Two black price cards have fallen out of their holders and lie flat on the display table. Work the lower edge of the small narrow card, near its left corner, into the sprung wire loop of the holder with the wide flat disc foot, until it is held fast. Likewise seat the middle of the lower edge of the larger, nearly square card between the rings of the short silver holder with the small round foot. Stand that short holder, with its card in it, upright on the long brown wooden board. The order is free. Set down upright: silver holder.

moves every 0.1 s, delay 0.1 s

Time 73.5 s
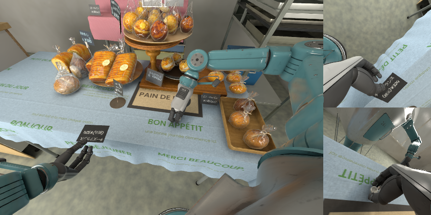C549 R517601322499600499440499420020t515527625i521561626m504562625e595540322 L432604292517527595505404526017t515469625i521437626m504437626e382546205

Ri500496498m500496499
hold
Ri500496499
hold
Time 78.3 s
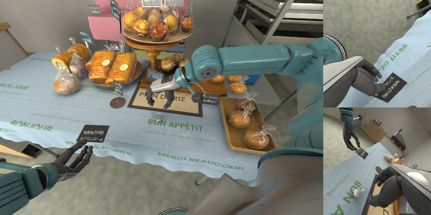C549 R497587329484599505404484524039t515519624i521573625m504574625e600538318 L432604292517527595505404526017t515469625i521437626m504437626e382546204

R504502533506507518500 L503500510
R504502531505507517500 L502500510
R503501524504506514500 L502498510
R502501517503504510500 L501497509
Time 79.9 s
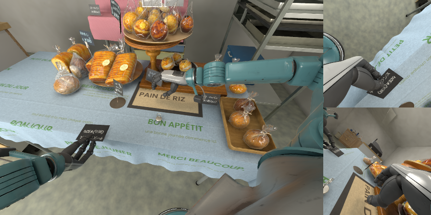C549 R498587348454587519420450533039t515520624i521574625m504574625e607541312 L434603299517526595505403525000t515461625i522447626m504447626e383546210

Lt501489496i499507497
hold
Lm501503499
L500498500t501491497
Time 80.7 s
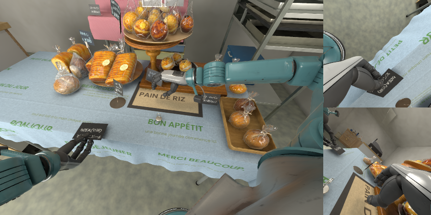C549 R498587348454587519420450533039t515520624i521574625m504574625e607541312 L434597298515525595502403525000t515459624i521448626m505447625e383543209

L510482504498487487500
L510483505499486486500
L510484505499486486500
L510484504498486486500
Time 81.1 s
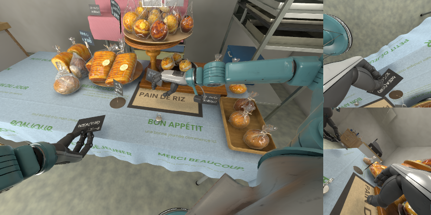C549 R498587348454587519420450533039t515520624i521574625m504574625e607541312 L437588299501526597477406526000t515459624i521448626m505447625e384541213

L511483504498487486500
L510483505499487486500
L510484505499487486500e504495510
L510485505499486486500
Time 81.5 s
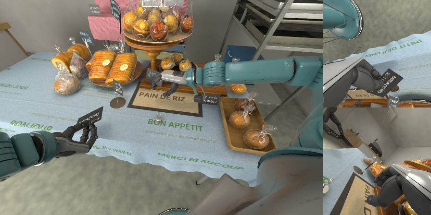C549 R498587348454587519420450533039t515520624i521574625m504574625e607541312 L441581301488530595454414521000t515459624i521448626m505447625e385540217

L511488505498486486500
L511491505498487486500
L511494505499487486500
L511495505499487486500
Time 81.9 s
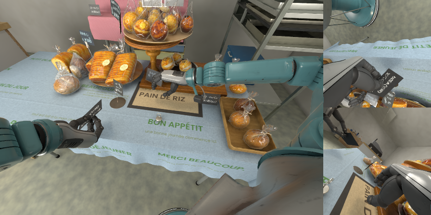C549 R498587348454587519420450533039t515520624i521574625m504574625e607541312 L445576303476536590434426512000t515459624i521448626m505447625e387541221

L512495505498487486500
L512495505498486486500
L511495505498486486500
L511495505499487486500
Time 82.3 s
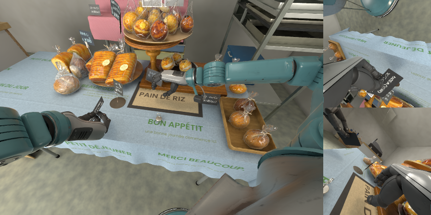C549 R498587348454587519420450533039t515520624i521574625m504574625e607541312 L450575305467544583419441499000t515459624i521448626m505447625e390543226

L511495505499487486500
L512495505499487486500
L511495506498486486500
L510495505498486486500
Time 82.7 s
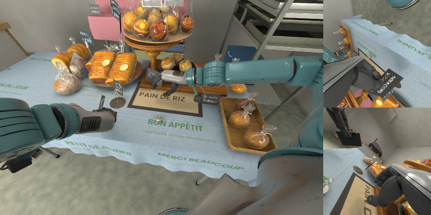C549 R498587348454587519420450533039t515520624i521574625m504574625e607541312 L454573307461553575411459483000t515459624i521448626m505447625e393546231

L511495505499487486500
L510494505499487486500
L511494505498487486500
L510495505498486486500
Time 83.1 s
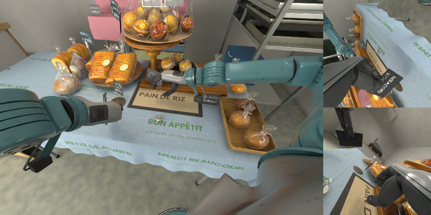C549 R498587348454587519420450533039t515520624i521574625m504574625e607541312 L458571308459562567409475468000t515459624i521448626m505447625e396548234

L510495505499486486500
L511495506499487486500
L512495506498487486500
L514496507497486487500
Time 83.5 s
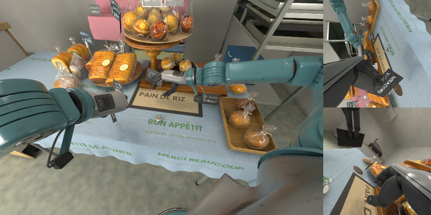C549 R498587348454587519420450533039t515520624i521574625m504574625e607541312 L463569310461573556414494449000t515459624i521448626m505447625e402552240

L518497509496486487500
L522498511494487487500
L525498511493487488500
L525498512493487488500e526497520
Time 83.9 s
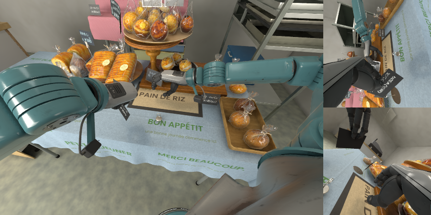C549 R498587348454587519420450533039t515520624i521574625m504574625e607541312 L471568314466584543426505432000t515459624i521448626m505447625e411553248

L525499512493487488500e526497518
L525500512493487487500e523493515
L526499512493487487500e520485514
L525499512494487488500e517479512
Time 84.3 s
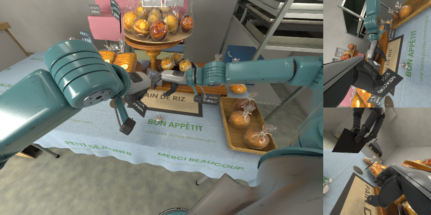C549 R498587348454587519420450533039t515520624i521574625m504574625e607541312 L482569318476593527442509419000t515459624i521448626m505447625e421550255

L524503512494487488500e516479511
L523507511493488488500e515483509
L519513509494490490500e512489506
L513516506497493493500e507494503
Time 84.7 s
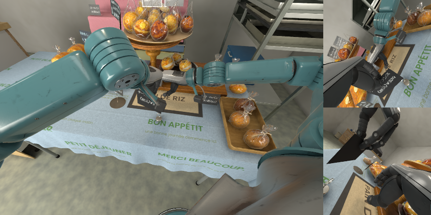C549 R498587348454587519420450533039t515520624i521574625m504574625e607541311 L493570323488598514460508409000t515459624i521448626m505447625e428542259

L506512503499496496500t502491497i499505498m500503498e502498501
L502505501
hold
hold
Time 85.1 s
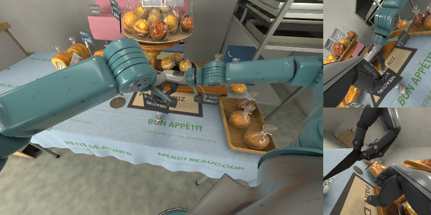C549 R498587348454587519420450533039t515520624i521574625m504574625e607541311 L496574324492599512465508407000t516459624i521448626m504447625e428542259

hold
hold
L500501500
L501502500499500500500e501495500
L502504501e502492501
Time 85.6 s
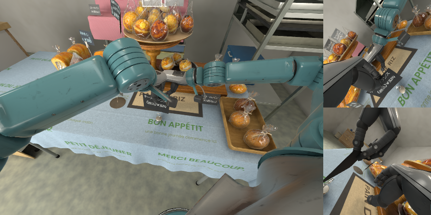C549 R498587348454587519420450533039t515520624i521574625m504574625e607541312 L496575324492599512465508407000t516459624i521448626m504447625e428541259

L502504501499500501500e502492501
L501503500499500501500e502494501
L500501500
L500501500
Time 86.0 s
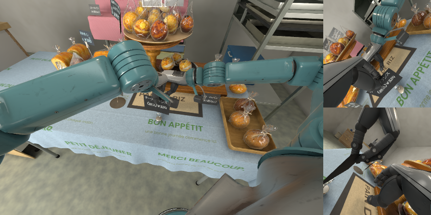C549 R498587348454587519420450533039t515520624i521574625m504574625e607541312 L496576324491599510465506407000t516459624i521448626m504447625e429539259

L500503500e499496500
L500503500e498493499
L500503499e498493499
L500504499e498496499
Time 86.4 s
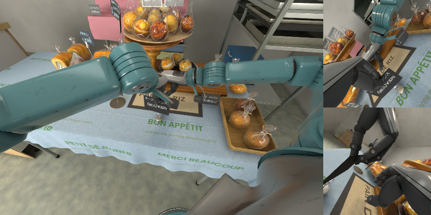C549 R498587348454587519420450533039t515520624i521574625m504574625e607541312 L496577324491599510465507407000t516459624i521448626m504447625e428537259

L499504500
L499503500
L500504500
L500504500
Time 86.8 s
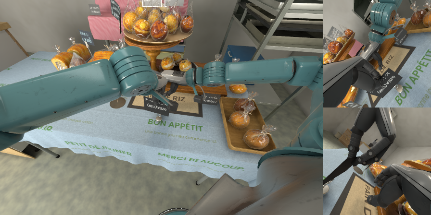C549 R498587348454587519420450533039t515520624i521574625m504574625e607541312 L496579324491599510465507407000t516459624i521448626m504447625e428537259

L500504500
L500504499
L500504499
L500504500
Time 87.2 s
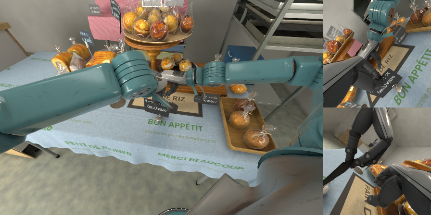C549 R498587348454587519420450533039t515520624i521574625m504574625e607541312 L496580324491599510465507407000t516459624i521448626m504447625e428538259

L500504500
L500504500
L500504499
L500504499
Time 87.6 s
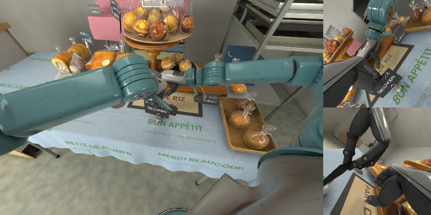C549 R498587348454587519420450533039t515520624i521574625m504574625e607541312 L496582324491599510465507407000t516459624i521447626m504447625e428539259

Lt501491497i500507498m500502499
L500500500
hold
hold
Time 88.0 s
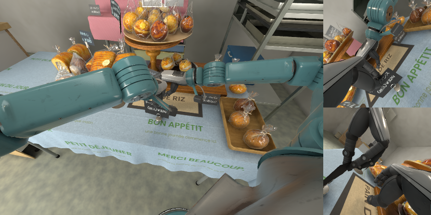C549 R498587348454587519420450533039t515520624i521574625m504574625e607541312 L496582323491599510465507407000t515459624i522447626m504446625e428539259

hold
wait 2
Lt501493497i499506497
Lt500497499i500502499m500501500
Lt500501500i500499500m500499500
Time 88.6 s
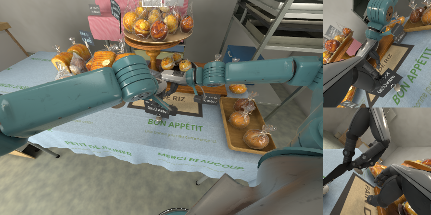C549 R498587348454587519420450533039t515520624i521574625m504574625e607541312 L496582323491599510465507407000t515459624i522448626m504447625e428539259

Li500499500
Lt500502500i500498500m500498500
Lt500502500i500498500m500497500
Lt500504500i500495500m500495500
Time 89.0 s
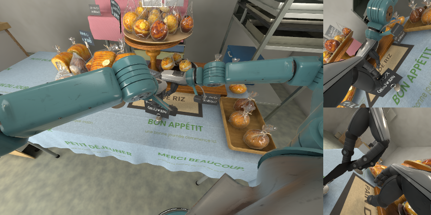C549 R498587348454587519420450533039t515520624i521574625m504574625e607541312 L496582323491599510465506407002t515461624i522445626m504444625e428539259

Lt500507500i500491500m500493500
Lm500495500
Lt500505500i499496499
hold
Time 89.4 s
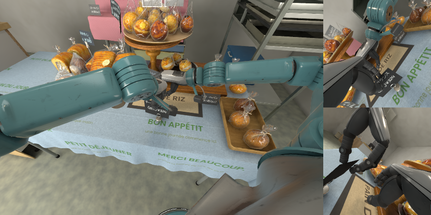C549 R498587348454587519420450533039t515520624i521574625m504574625e607541312 L496582323491599510465506407015t515468624i521437626m504438625e428539259

Lt500501500
hold
L500497501
L500493501
L501486501e501487500
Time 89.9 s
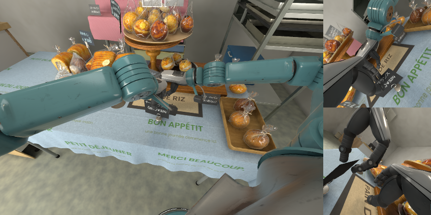C549 R498587348454587519420450533039t515520624i521574625m504574625e607541312 L496581324491599510465507407016t515469624i521437625m504438625e428538259

L501481500t500501500i500499500m500499500e501477499
R501498499501497499500 L499480493e496478497
R501496499502492499500 L496484483m500499500e489482494
R501494499503490499500 L491488479501499499500t500503500i500498500m500497500e483484491
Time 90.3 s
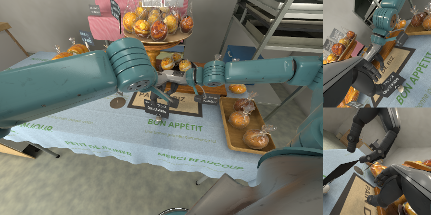C549 R498586348454587517418451528039t515520624i521574625m504574625e607540312 L495573321491599510465507407018t515470624i521436625m504437625e426530258

R502494499504490499500 L486491481502498499500
R502494498504490499500 L482493483502497499500
R501494499504490499500 L479494484502496499500t500502500i500498500m500498500
R501493498504487499500 L470495486503494499500t500502500i500498500m500498500
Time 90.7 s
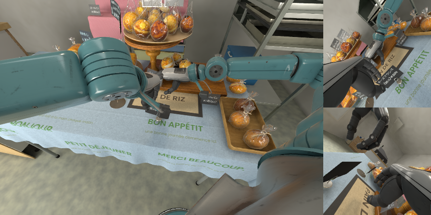C549 R499584347453587516414451515039t515520624i521574625m504574625e608540311 L490570314492599513468510406023t515472624i521435625m504434625e420527254

R502491498505484498500 L459497488505492498500
R501489497506482498500 L452498490506491497500t500503500i500497500m500497500e462504471
R501488497507481499500 L451499490507490497500m500498500e463504468
R502489497507481499500 L451499490507490498500t501504500i500496500m500497500
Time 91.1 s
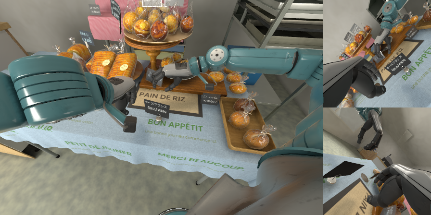C549 R500580346451587511413453488039t515520624i521574625m504574625e606539313 L470569309494597522482520404029t515475624i521431625m504431625e402528242

R502490497506481498500 L451499490506490498500t501502500i500498500
R502490497506482498500 L450498490506490497500t500504500i500497500m500497500
R502489497506482498500 L451498489507490497500t500502500
R501491494506482498500 L451499489507491497500t500504500i500496500m500496500e477508458
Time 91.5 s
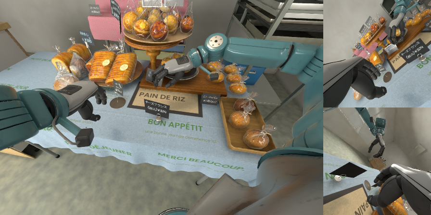C549 R501575345451587506419457461039t515520624i521574625m504574625e602539316 L449568305494595530497530405036t515479624i521428625m504428625e390533226

R500494491506482498500m500499500 L451499490506491498500t500502500i500498500m500498500
R499497486507482498500 L451499490506490498500t500504500i500496500m500496500
R498499483507482498500t500501500i500499500 L452499490507490497500t500502500i500498500m500498500
R497499481506482498500t500503500i500498500m500499500 L460499492506492497500t500503500i500497500m500497500
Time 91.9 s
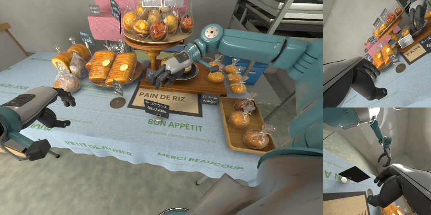C549 R500574339453588502431464437039t515520624i521574625m504573625e598539319 L429567301493592539511539409043t515482624i521424625m504424625e382537208

R497500480506481498500t500501500i500499500 L471499494504494499500
R498501480506481498500t500503500i500499500m500499500 L484500497502497500500
R498500480506482498500t500501500
R497499480506482498500t500503500i500498500m500499500
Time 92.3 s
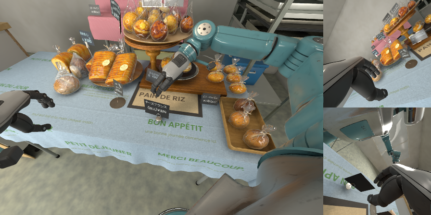C549 R500573330455589497450472418035t515522624i521572625m504572625e593539323 L420567299492590542516543411046t515484624i521422625m504422625e381539200

R497500481506482498500t499500500i500499500e487495508
R498501484505485498500t500499500 Le500496501
R499500488504490498500t500499500
R499500493502494499500
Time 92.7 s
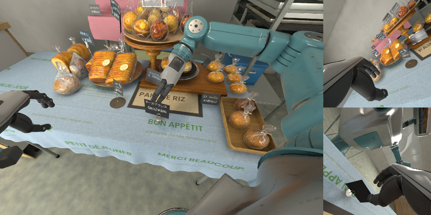C549 R499573323459591495469480407034t515522624i521571625m504572625e589537325 L421567299492591542516543411046t515484624i521422625m504422625e381538201

hold
hold
hold
R500505500499500500500
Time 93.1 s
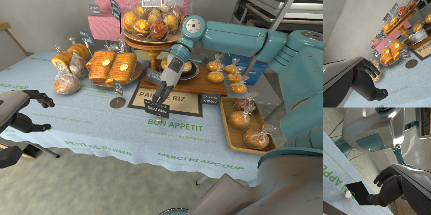C549 R499573323459591494470481406034t515522624i521571625m504572625e588537326 L421567299492591542516542411046t515484624i521422625m504422625e381538201

R500512499498499500500
R499518499 L500500500
R499520499499499500500
R500522498
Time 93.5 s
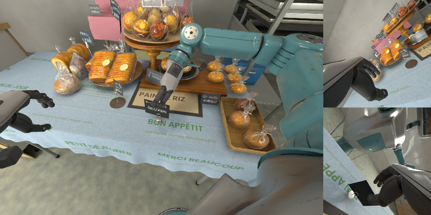C549 R498580322459591492472479406034t515522624i521571625m504572625e587539326 L421567299492591542516542411046t515484624i521422625m504422625e381538201

R500522498
R500517498
R500512499
R500506499
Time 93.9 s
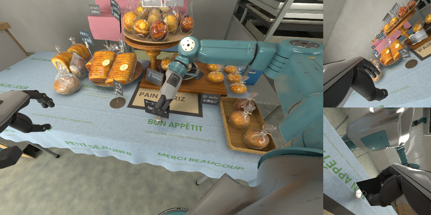C549 R498587322459591492472479406034t515522624i521571625m504572625e587542326 L421567299492591542516542411046t515484624i521422625m504422625e381538201

hold
hold
Rt500502500i500498500m500497500
Rt500505500i500496500m500495500
Rm500495500
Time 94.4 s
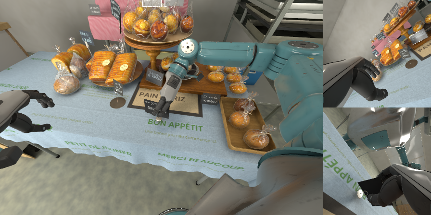C549 R498588321459591492472479406030t515524624i521569625m504569625e587542326 L421567299492591542516542411046t515484624i521422625m504422625e381538201

Rt500504500i500496500m500495500
Rt500504500i500496500m500495500
Rt500504500i500496500m500495500
Rt500504500i500496500m500495500
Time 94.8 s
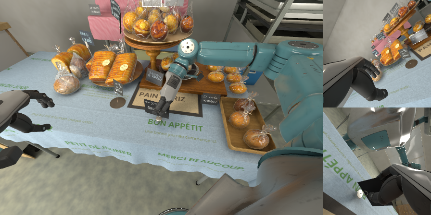C549 R498588321459591492472479406019t515529624i521564625m504563625e587542326 L421567299492591542516542411046t515484624i521422625m504422625e381538201

Rt500504500i500496500m500495500
Rt500504500i500496500m500495500
Rt500504500i500496500m500495500
Rt500504500i500496500m500495500
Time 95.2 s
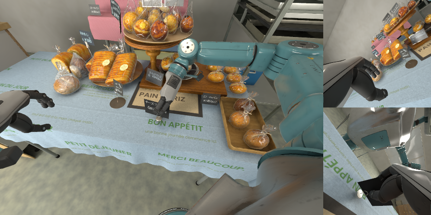C549 R498588321459591492472479406009t516534624i521559625m504556625e587542326 L421567299492591542516542411046t515484624i521422625m504422625e381538201

Rt500504500i500495500m500495500
Rt500504500i500495500m500495500
Rt500504500i500495500m500497500
Rt500505500i500495500
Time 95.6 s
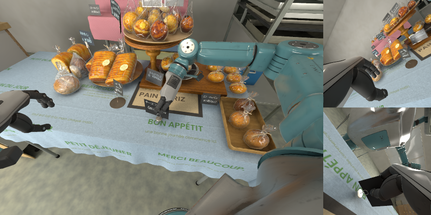C549 R498588321459591492472479406000t516538625i521554626m504551626e587542326 L421567299492591542516542411046t515484624i521422625m504422625e381538201

Rt500502499i500499499m500499499
Rt500505498i499497498m500497498
Rt500509496i499495497m500496498
hold
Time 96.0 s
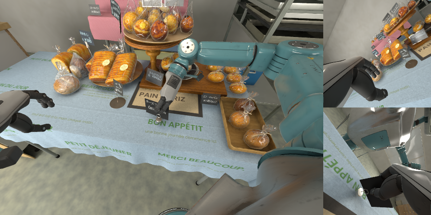C549 R498588321459591492472479406000t516539624i521553625m504550625e587542326 L421567299492591542516542411046t515484624i521422625m504422625e381538201

hold
hold
hold
R500495500
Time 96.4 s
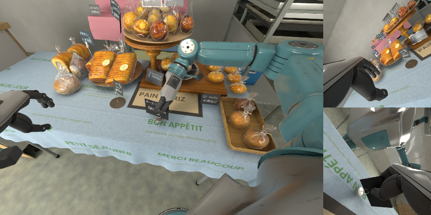C549 R498588321459591492472479406000t515540624i521552625m504550625e587542326 L421567299492591542516542411046t515484624i521422625m504422625e381538201

R500490500
R500486500
R500485500
R500487500
